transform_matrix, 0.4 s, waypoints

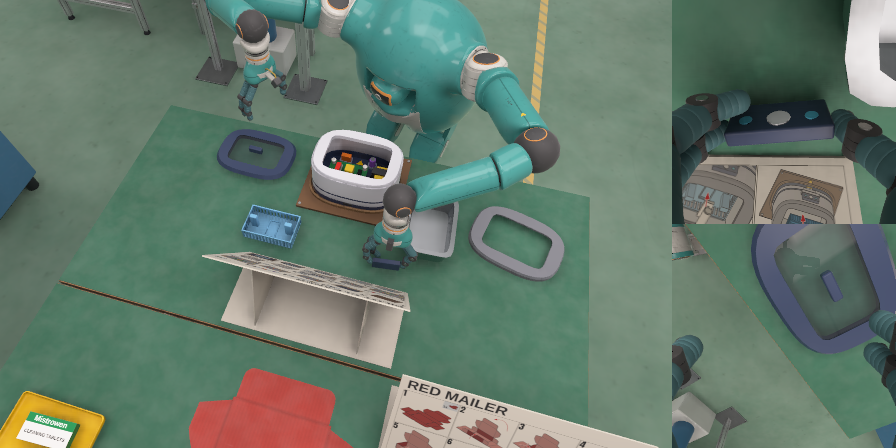R 426 -233 173, -1 0 -100, 98 -18 -1, 109, tips 0 -63 145, 12 62 146, -12 62 147. L 574 268 36, 9 4 -100, -31 95 2, 57, tips 0 38 145, 12 -30 146, -12 -43 147. Base. Camera 1092 468 1100, -42 -30 -86, -58 82 0
right matrix: 0.184 0.983 -0.006 0.426 0.983 -0.184 -0.001 -0.233 -0.002 -0.005 -1.000 0.173; gripper: 0.109; thumb: 0.000 -0.063 0.145; index: 0.012 0.062 0.146; middle: -0.012 0.062 0.147
left matrix: -0.948 -0.307 0.086 0.574 -0.304 0.952 0.044 0.268 -0.096 0.016 -0.995 0.036; gripper: 0.057; thumb: 0.000 0.038 0.145; index: 0.012 -0.030 0.146; middle: -0.012 -0.043 0.147
base: 0.000 0.000 0.000

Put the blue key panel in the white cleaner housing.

right matrix: 0.192 0.981 -0.003 0.424 0.981 -0.192 -0.004 -0.233 -0.005 -0.002 -1.000 0.174; gripper: 0.108; thumb: 0.000 -0.064 0.145; middle: -0.012 0.063 0.146
left matrix: -0.974 0.212 0.083 0.553 0.217 0.975 0.045 0.246 -0.072 0.062 -0.995 0.083; gripper: 0.045; thumb: 0.000 0.036 0.145; index: 0.012 -0.035 0.147; middle: -0.012 -0.034 0.147
